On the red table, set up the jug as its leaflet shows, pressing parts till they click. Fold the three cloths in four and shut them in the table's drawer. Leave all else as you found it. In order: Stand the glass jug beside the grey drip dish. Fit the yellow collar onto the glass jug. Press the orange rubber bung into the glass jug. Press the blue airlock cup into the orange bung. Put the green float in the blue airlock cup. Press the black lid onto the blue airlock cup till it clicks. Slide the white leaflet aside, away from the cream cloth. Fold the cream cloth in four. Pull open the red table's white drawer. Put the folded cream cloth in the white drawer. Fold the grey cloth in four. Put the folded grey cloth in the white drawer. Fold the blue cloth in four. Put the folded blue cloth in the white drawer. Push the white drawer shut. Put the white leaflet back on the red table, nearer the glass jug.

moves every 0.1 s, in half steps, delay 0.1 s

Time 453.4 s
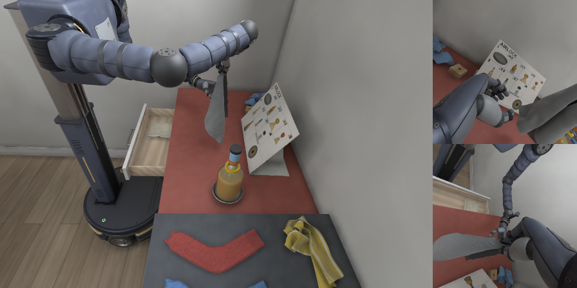C543 R515603468519595525421500561000t513541625i522549625m504549626r487547621l473549609e475564387 L511652503534521408406500465030t515476624i521431625m504431625r487431622l472429609e392643550

hold
hold
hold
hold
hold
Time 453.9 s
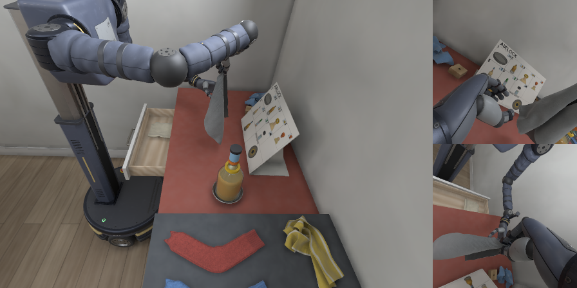C543 R515603468519595525421500561000t513541625i522549625m504549626r487547621l473549609e475564387 L511652503534521408406500465030t515476624i521431625m504431625r487431622l472429609e392643550

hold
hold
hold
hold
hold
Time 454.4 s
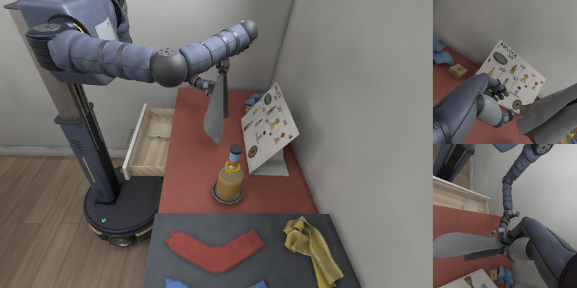C543 R515603468519595525421500561000t513541625i522549625m504549626r487547621l473549609e475564387 L511652503534521408406500465030t515476624i521431625m504431625r487431622l472429609e392643550

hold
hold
R501500498501504496500
R501500498502510492500
R501500498503512490500
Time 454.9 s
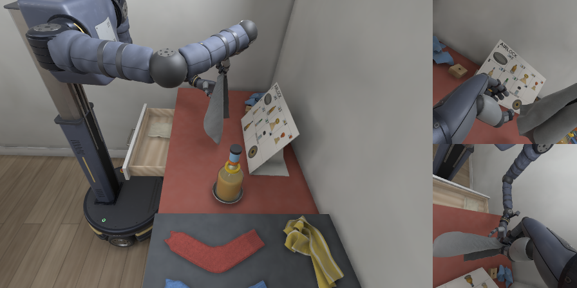C543 R515603468521594525422501563000t513541625i522549625m504549626r487547621l473549609e474564386 L511652503534521408406500465030t515476624i521431625m504431625r487431622l472429609e392643550

R499500498503514489500
R498498499504514487500e489490467
R501498498504514487500
R502498499504516487500
R501502498504518487500
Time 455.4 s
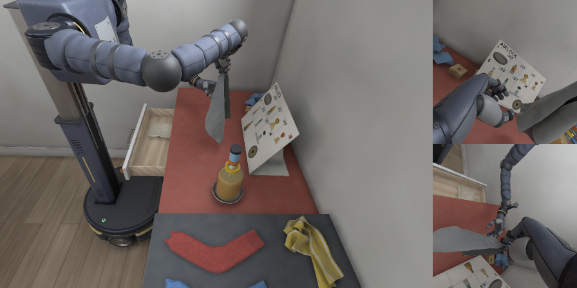C543 R516603467535590524432507573000t513541625i522549625m504549626r487547621l473549609e472563378 L511652503534521408406500465030t515476624i521431625m504431625r487431622l472429609e392642550

R501500498507518485500
R501500498505518485500
R502500501505520485500
R502500501505520485500
R500500500505520485500
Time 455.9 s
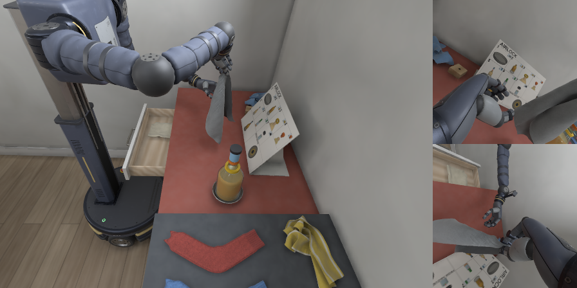C543 R517603467551583520448512584000t513542625i522549625m504549626r487547621l473549609e469562371 L511652503534521408406500465030t515476624i521431625m504431625r487431622l472429609e392642550

R501500498505520483500
R502500499505520483500e489482482
R502502499505520483500
R502500501505520483500
R502502501505520483500
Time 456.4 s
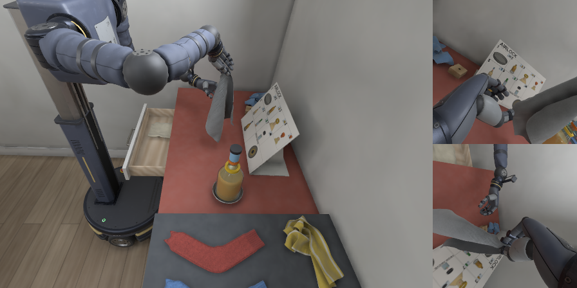C543 R518603466567573512467515593000t513542625i522550625m504548626r487547621l473549609e466558366 L511652503534521408406500465030t515476624i521431625m504431625r487431622l472429609e392642550

R502500501505520483500
R502502501505522483500
R502502501505522483500
R502500501505520483500
R504500501505520483500
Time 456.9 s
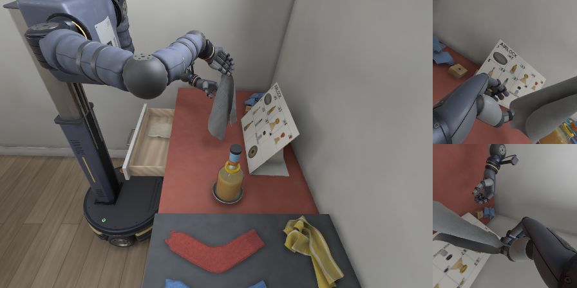C543 R519603466579561501488514598000t514542624i522550626m504548626r487547621l473549609e466560366 L511652503534521408406500465030t515476624i521431625m504431625r487431622l472429609e392642550

R504500501505520483500
R502502501505520483500
R502500501505520485500e507526512
R504500501505518485500
R504500501503518484500
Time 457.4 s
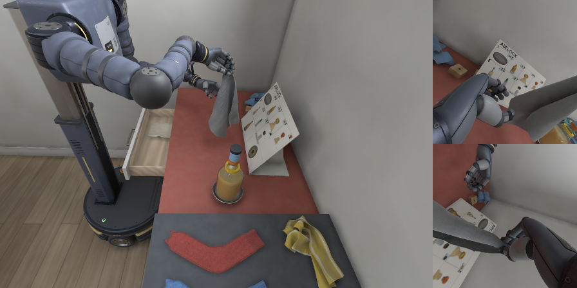C543 R521602466586549489508509599000t514542624i522550626m504548626r487547621l473549609e467569368 L511652503534521408406500465030t515476624i521431625m504431625r487431622l472429609e392642550

R502502501502516486500
R501500502504516487500
R504502501504516487500
R502502501503514489500
R502502501503512489500
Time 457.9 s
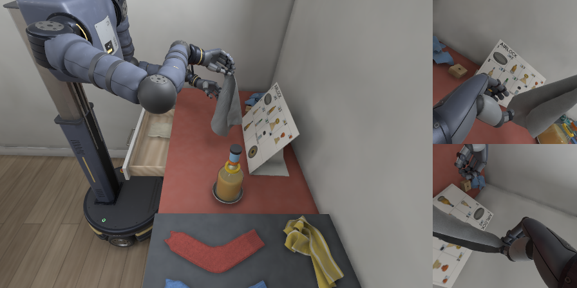C543 R522602466589539477524503597000t514543624i522550626m504548625r487547621l473549609e469576373 L511652503534521408406500465030t515476624i521431625m504431625r487431622l472429609e392642550

R502502501501512490500
R502500501500508494500
hold
hold
hold
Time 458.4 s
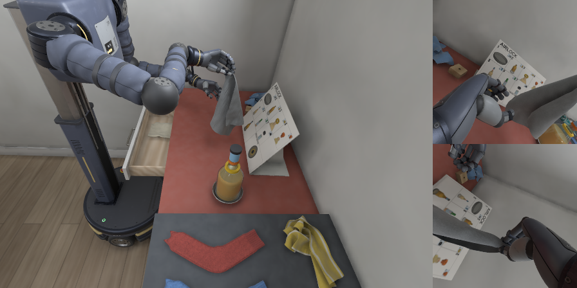C543 R522602466589534471530501595000t514543624i522551626m504548625r487547621l473549609e470579377 L511652503534521408406500465030t515476624i521431625m504431625r487431622l472429609e392642550

hold
hold
hold
hold
hold
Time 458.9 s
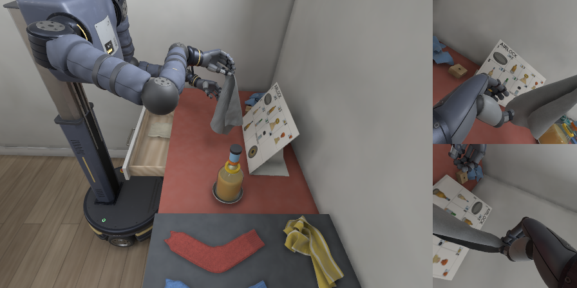C543 R522602466590534471530501595000t514543624i522551626m504548625r487547621l473549609e470579377 L511652503534521408406500465030t515476624i521431625m504431625r487431622l472429609e392642550

hold
hold
hold
hold
hold
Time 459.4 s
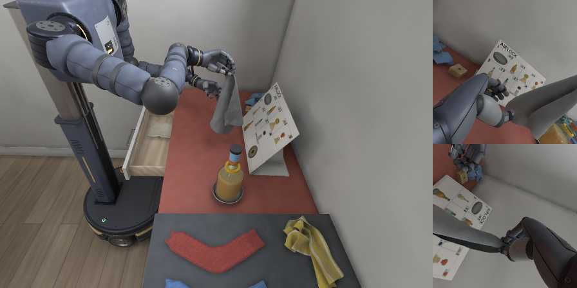C543 R522602466590534471530501595000t514543624i522551626m504548625r487547621l473549609e470579377 L511652503534521408406500465030t515476624i521431625m504431625r487431622l472429609e392642550

hold
hold
R501500498503504503500 L499500498500498500500
R501500496506510506500 L497502495
R502500499508512509500 L494502492500498500500
R502498499508514509500 L494502494500498500500
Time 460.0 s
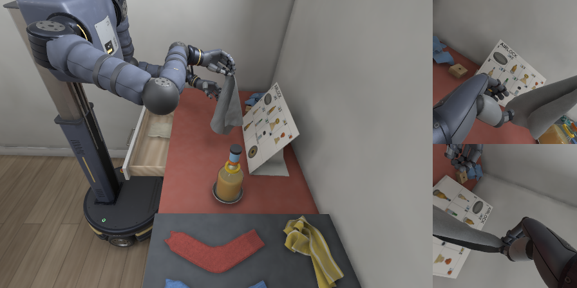C543 R522603465587538468535499594000t514543624i522551626m504548625r487547621l473549609e470580377 L510652502535521409407500464030t515476624i521431625m504431625r487431622l472429609e392642549

R503498497507514511500e507496512 L495504494500496500500
R504500495509514511500 L496504493502496501500
R504498495509514511500 L494502492502496501500
R503500497511516512500 L494502492500496500500
R504500495510516514500 L494504492500496500500
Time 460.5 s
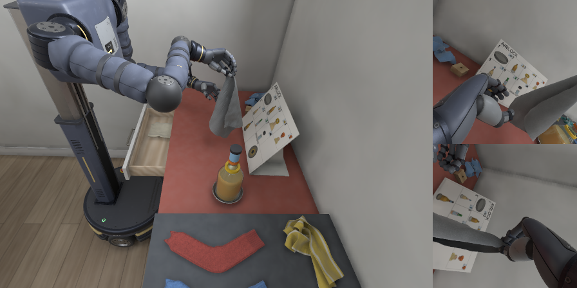C543 R523603464578549461547496588000t514543624i522551626m504548626r487547621l473549609e471580381 L509653501538522410408500461030t515476624i521431625m504431625r487431622l472429609e390643547

R504500495510516514500 L494504492500496500500
R506498495510516514500 L494502492500496500500
R506500495510518514500 L493502489500496500500
R504498495510518514500 L493502489502496501500
R504498495512518516500 L493504489502496501500
